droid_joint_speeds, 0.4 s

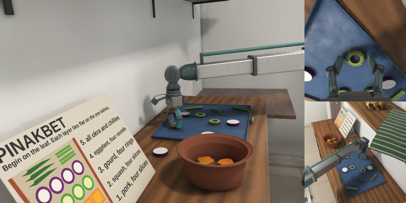R joints 63 88 214 214 0 -88 -25, 451 -792 24, 1 0 -100, -62 -79 0, 68. Torso joints 657. Base. Camera 1489 -303 447, -84 -48 -26, -48 87 -8

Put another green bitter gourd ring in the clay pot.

[0.00, 0.00, 0.000, 0.000, 0.00, 0.00, 0.00, 0.29, 0.000, 0.000, 0.000, 0.000]
